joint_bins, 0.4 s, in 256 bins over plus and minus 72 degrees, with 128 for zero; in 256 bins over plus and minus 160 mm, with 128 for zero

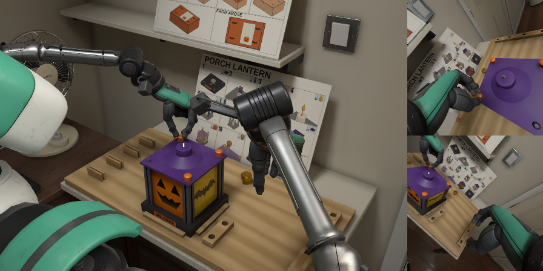R joints 100 82 -62 131 -92 84 -142, 414 -251 1116, 0 0 -100, 98 19 0, 40, tips 15 19 124, 24 74 126, 7 74 125, -10 40 66, -21 39 60. L joints 123 40 -112 96 100 -47 15, 564 69 1028, 0 0 -100, -76 65 0, 6, tips 14 -36 125, 24 -57 125, 6 -57 126, -10 -41 62, -21 -40 56. Torso joints 241. Base. Camera -119 -508 1556, 69 51 -52, 59 -81 0

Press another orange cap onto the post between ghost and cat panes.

128 128 128 128 128 128 128 106 128 128 128 128 128 128 128 128 128 128 128 128 128 128 128 127 128 127 128 127 129 129 57 129 132 128 128 122 128 128 123 127 128 128 130 128 128 129 128 128 128 128
